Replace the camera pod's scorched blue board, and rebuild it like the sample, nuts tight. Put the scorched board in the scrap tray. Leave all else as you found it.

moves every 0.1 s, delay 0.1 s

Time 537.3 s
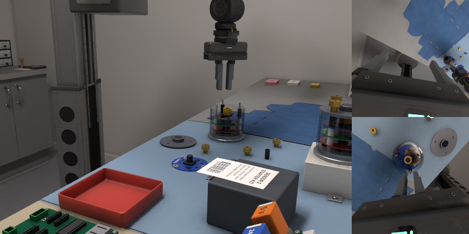C516 R535548491500600500403500474018e499454450 L590477583500600500482500402110e540404622

R500505500
R500511500
R500517500
R500520500
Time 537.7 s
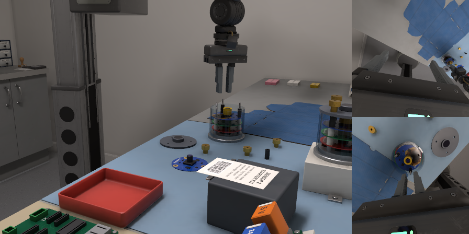C516 R535550492500600500403500474018e499455450 L590477583500600500482500402110e540404622

R500522500
R500522500
R500519500
R500514500500500499500
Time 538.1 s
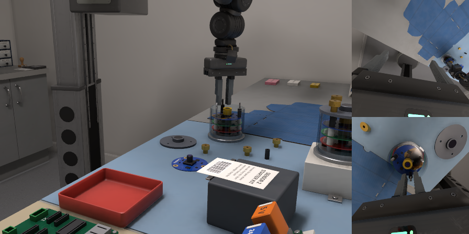C516 R535559492499600500403499474018e499461452 L590477583500600500482500402110e540404622

R500508500
R500503500
hold
hold
R500499500500500500490
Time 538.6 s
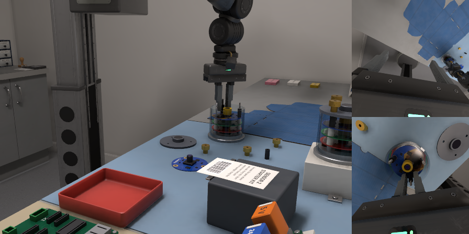C516 R535562491500600500403500474018e499464452 L590477583500600500482500402110e540404622

hold
hold
R500500500
R500497500
R500491500
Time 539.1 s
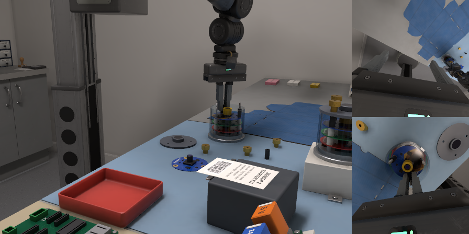C516 R535562491500600500403500474010e499464452 L590477583500600500482500402110e540404622

R500485500
R500481500
R499480500
R500479500e501483498
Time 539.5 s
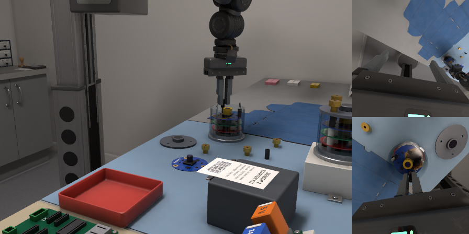C516 R535557491500600500403500474010e499461451 L590477583500600500482500402110e540404622

R499483494e498485496
R498488483e491489491
R497494468500501500500e482495485
R495498454500502500500
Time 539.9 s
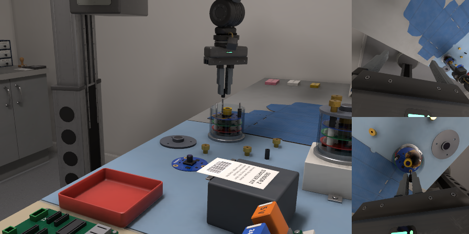C516 R535550489500600500403500474010e497455449 L590477583500600500482500402110e540404622

R494500447
R494500445500501500500
R495502446500501500500
R496508446499502500500
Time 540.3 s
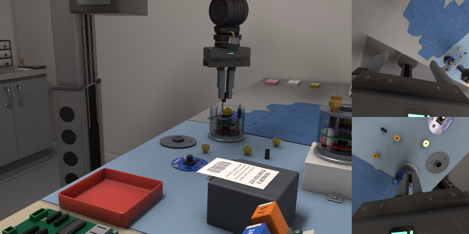C516 R532550468500600501403500476010e486454441 L590477582500600500482500402110e540404622

R496520455
R497535465500502500500e495515499
R497545476500502500500e504520504
R499549486
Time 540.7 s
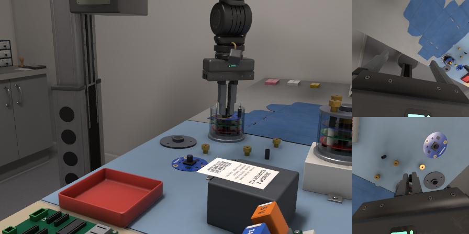C516 R531557450500600500402500478010e480457438 L590477583500600500482500402110e540404622

R500542495499501499500
R499531499
R500519501
R500513501
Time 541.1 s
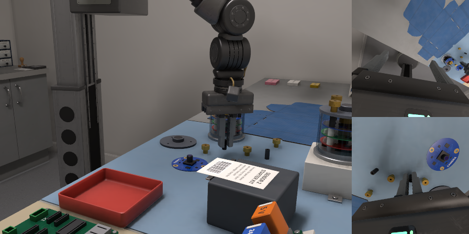C516 R530575445500600500402500480010e483466441 L590477583500600500482500402110e540404622

R500508501
hold
hold
R500500500500500500508
hold
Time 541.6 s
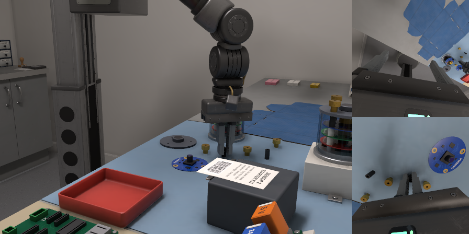C516 R530578446500600500402500480010e483469442 L590477583500600500482500402110e540404622

hold
hold
R500499500
R500493500
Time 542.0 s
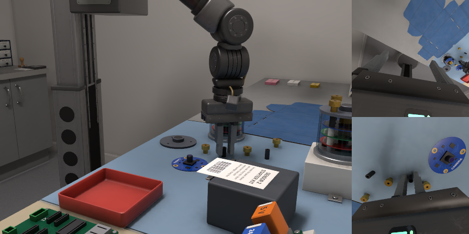C516 R530578446500600500402500480018e483469442 L590477583500600500482500402110e540404622

R500484501500499500500
R500469501500492500500
R501457503500485500500
R503450508500478500500
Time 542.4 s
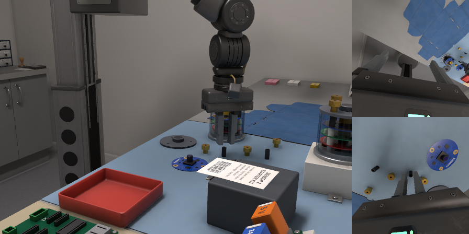C516 R530569446500600500404500473018e482465440 L590477582500600500482500402110e540404622

R504450515500473501500e501468497
R509457526500471501500
R513467536500470500500
R516482545500472500500
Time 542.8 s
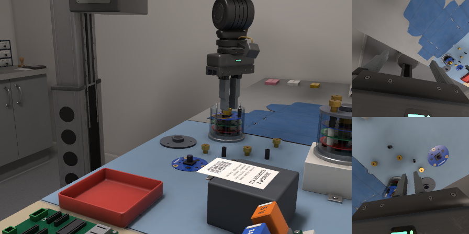C516 R533551453500600500421500439018e481452438 L590476583500600500482500402110e540403622

R518493549500475501500
R518499550500478501500
R517500547500480500500e532497523
R512500536500485500500
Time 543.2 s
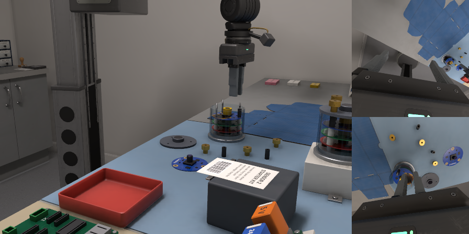C516 R540547473500600500446500416018e492450445 L590477583500600500482500402110e540404623

R508499524501490500500
R503500511501495500500
hold
hold
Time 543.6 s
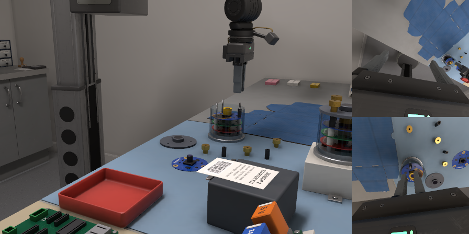C516 R543547482500600500458500409018e500449451 L590477583500600500482500402110e540404622

R500500499
R500500500
R500505500
R500511500
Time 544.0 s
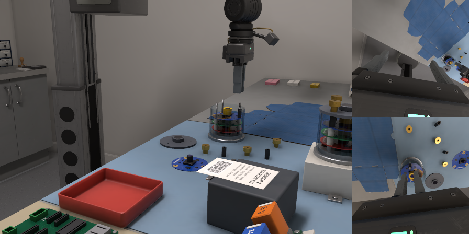C516 R543548481500600500458500409018e499449451 L590477583500600500482500402110e540404622

R500517500
R500520500
R500523500
R500522500
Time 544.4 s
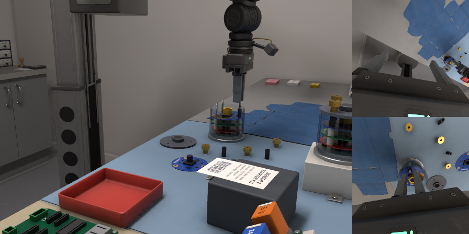C516 R543555481500600500458500409018e500453451 L590477583500600500482500402110e540404622

R500519500
R500514500
R500508500
hold
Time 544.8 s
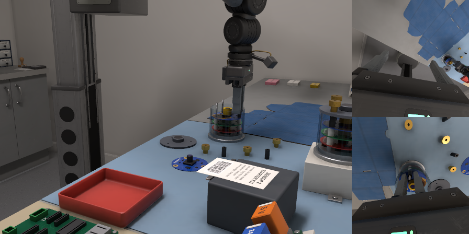C516 R544562481500600500458500409018e501459453 L590477583500600500482500402110e540404622

hold
hold
R500499500500500500490
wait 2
R499500500
hold
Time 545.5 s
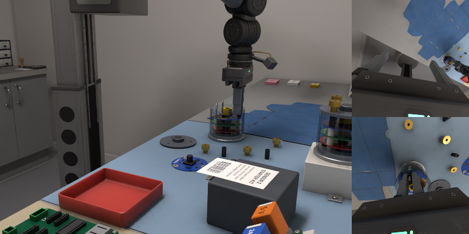C516 R544562481500600500458500409011e501459453 L590477583500600500482500402110e540404622

hold
R500497500500500500497
R500492500
R500486500
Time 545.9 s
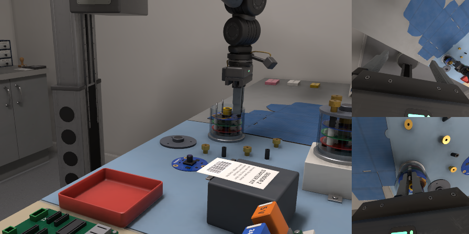C516 R543562481500600500458500409010e501459453 L590477583500600500482500402110e540404622

R500482500
R500480500
R500480501
R502482497500501500500
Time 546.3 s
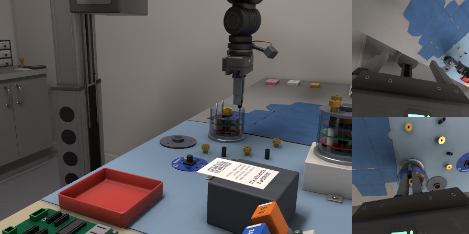C516 R543555481500600500458500409010e500455451 L590477583500600500482500402110e540404622

R506486490500504500500
R512492479500508500500
R519497467500511501500
R523505460500514501500e506502505
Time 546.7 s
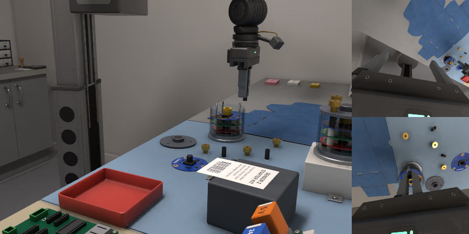C516 R547550475500600500451500413010e499452450 L590477583500600500482500402110e540404622

R524514459500516500500e509509508
R521526465499518499500e510519511
R515538474499518499500
R509545484499517500500
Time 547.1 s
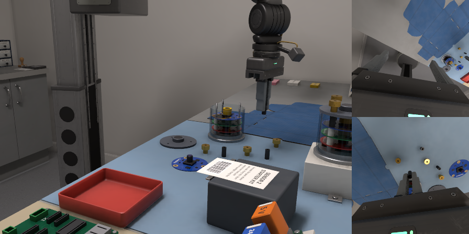C516 R556557460500600500432500427010e502455453 L590477582500600500482500402110e540404622

R505545492500515500500
R503539497500511499500
R501528499499507499500
R500518500
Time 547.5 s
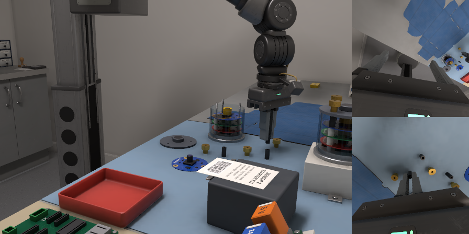C516 R558574456500600500420500441010e506469460 L590477583500600500482500402110e540404622

R499512501
R499507500
hold
hold
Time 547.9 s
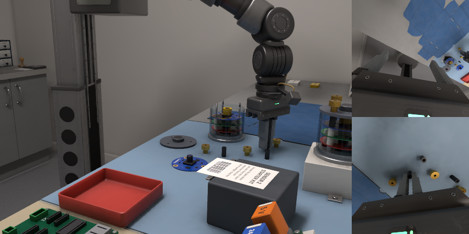C516 R557578456500600500419500442010e507473463 L590477583500600500482500402110e540404622

R500501500500500500522
hold
hold
hold
hold
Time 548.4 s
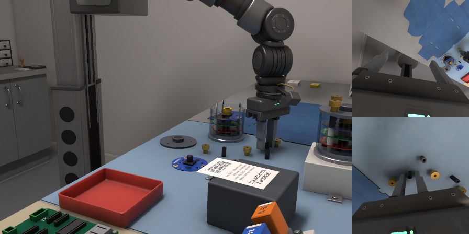C516 R557579456500600500419500442032e507474463 L590477583500600500482500402110e540404622

hold
R500498501
R500492501
R500485500
R500472500500496500500
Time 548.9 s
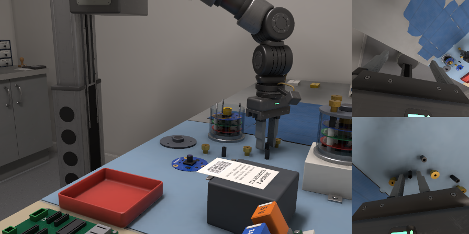C516 R558577456500600500419500442032e507473462 L590477583500600500482500402110e540404622

R498460502500492500500
R496451506500488500500
R491451510500485500500
R486455518501483500500e488464483
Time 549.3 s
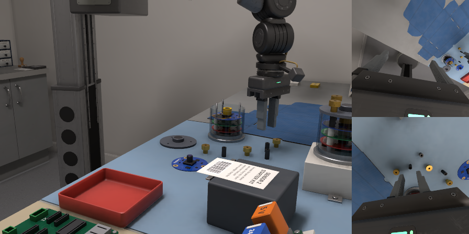C516 R557563457500600499425500434032e504462456 L590477582500600500482500402110e540404622

R480464527501483501500
R474478535500485501500
R470492539500486501500
R469498540500487501500
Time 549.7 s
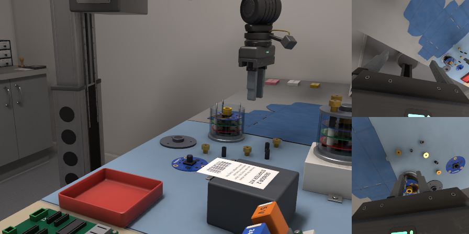C516 R550548467501600500442500419032e498450450 L590477583500600500482500402110e540404623

R472500537501489500500
R479500528501492500500
R486500518500494501500
R493500510500497501500
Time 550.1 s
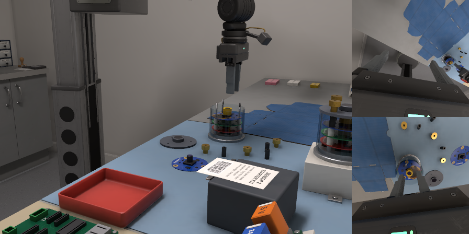C516 R538547482501600500455500411032e496450448 L590477583500600500482500402110e540404623

hold
hold
hold
R499505499
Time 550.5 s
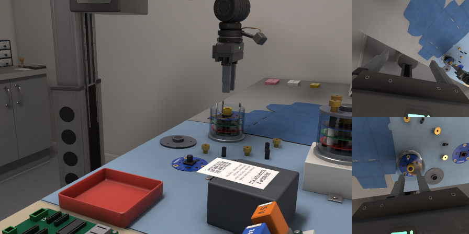C516 R537547484500600500458500409032e497450448 L590477583500600500482500402110e540404623

R499511500
R500518500
R501521500
R500523500
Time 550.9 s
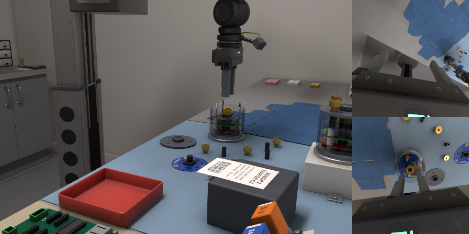C516 R537551484500600500458500409032e497453449 L590477583500600500482500402110e540404623

R500522500500501500500
R500519500
R500514500
R499508501
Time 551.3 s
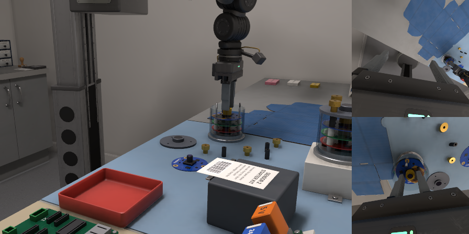C516 R537560484499600500457500410032e498459450 L590477583500600500482500402110e540404623

hold
R500500500
hold
R500500500500500500488
hold
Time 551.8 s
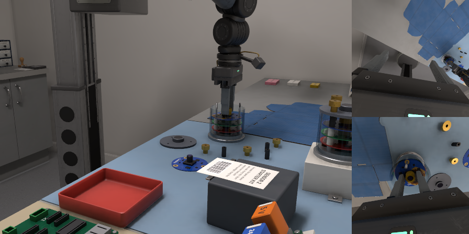C516 R537563484500600500457500410032e498460451 L590477583500600500482500402110e540404623

hold
hold
R500499500
R500494500500500500496e499493498
R500488500e500489498
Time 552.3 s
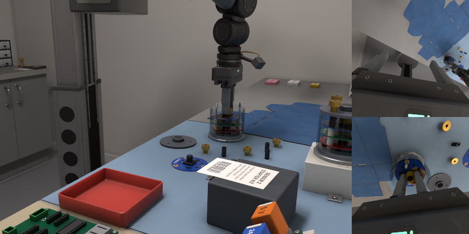C516 R537562484500600500457500410023e499460451 L590477583500600500482500402110e540404623

R500481499500502500500
R499478495500504500500
R501478482500508500500
R502482468500511500500
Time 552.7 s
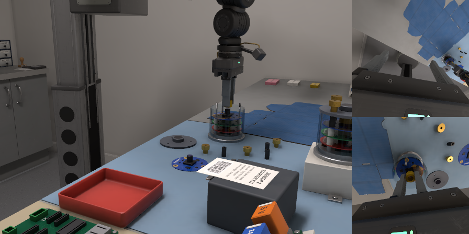C516 R537556483500600500454500411023e497455449 L590477583500600500482500402110e540404622

R502490456500512500500
R503496450500512500500
R503500447500512500500
R503502448500513500500
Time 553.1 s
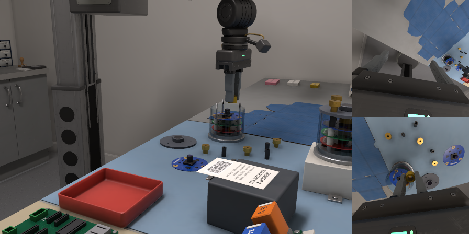C516 R538551467500600500441500420023e490452443 L590477583500600500482500402110e540404622

R502508449499514500500e491502495
R502517453499515500500
R503531463499515499500
R502542475500515499500
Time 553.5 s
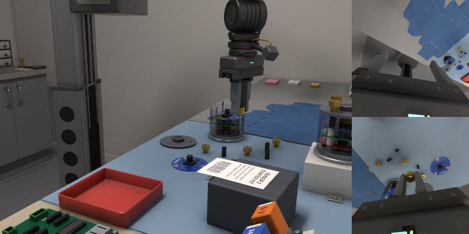C516 R538554446499600500426500433023e486454441 L590476583500600500482500402110e540404622

R501547486500514500500
R500544493499512500500
R501534498499508499500
R500523500500505499500
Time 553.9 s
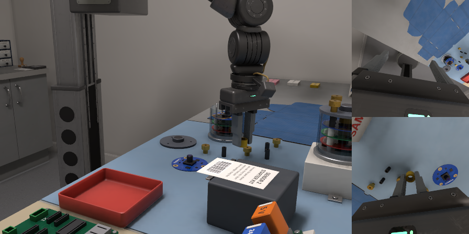C516 R539572439499600500414500448023e490466445 L590477582500600500482500402110e540404622

R500514501
R499510501
R500505500
R500502500
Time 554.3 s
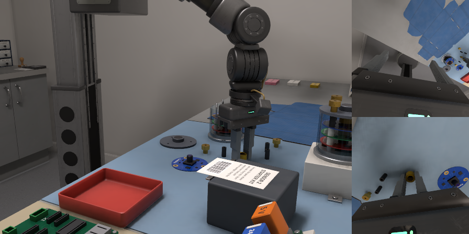C516 R539579439500600500412501452023e491471447 L590477583500600500482500402110e540404622

hold
hold
R500500501500500500510
R500500501500500500509
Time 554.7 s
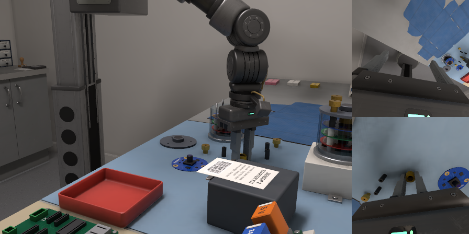C516 R539580438500600500412500452023e491472447 L590477583500600500482500402110e540404622

R500500500
hold
R500496500
R500490500
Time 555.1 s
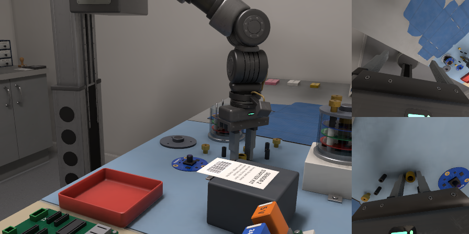C516 R539580439500600500412500452032e491472447 L590477583500600500482500402110e540404622

R500478501500498500500
R499464502500493500500
R500454505500489500500
R499449509500486500500e491464488
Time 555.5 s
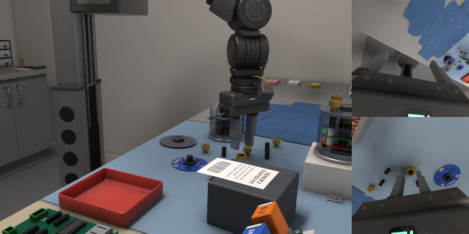C516 R539569439501600500415501447032e489466444 L590477582500600500482500402110e540404622

R499451517500484500500
R498457527500483501500
R498469538500483501500
R498483546500485500500
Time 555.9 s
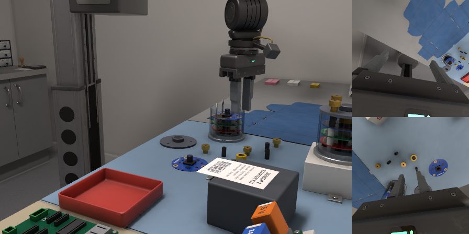C516 R538550447500600500429500429032e485453440 L590477583500600500482500402110e540404622

R497494551500486500500
R497499554500486501500
R497500553501487501500e520498513
R497500550501488500500e521498513
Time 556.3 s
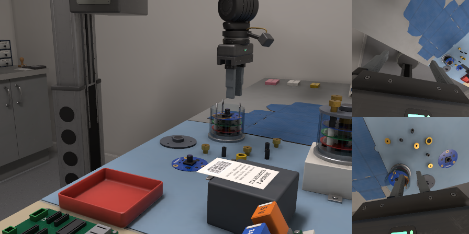C516 R538547468500600499445500416032e489450442 L590477583500600500482500402110e540404622

R498500542500490500500
R498500530500493500500
R499500516
R499500507501498500500
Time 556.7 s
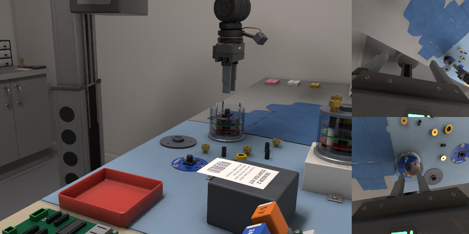C516 R537547483500600500456500410032e496450448 L590477583500600500482500402110e540404622

hold
R500500500
hold
R500503500500501500490
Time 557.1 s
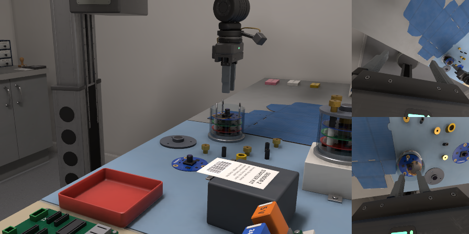C516 R537548484500600500457500410032e497450448 L590477582500600500482500402110e540404622

R500508500
R500514500
R500519500
R500523499
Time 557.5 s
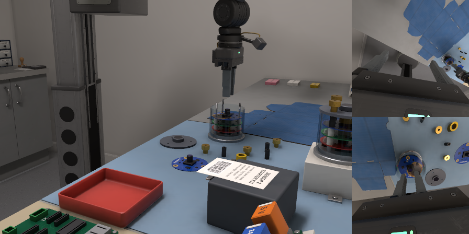C516 R537552484500600500456500410022e497452449 L590477583500600500482500402110e540404622

R500523500
R500521500
R500517500
R500511500
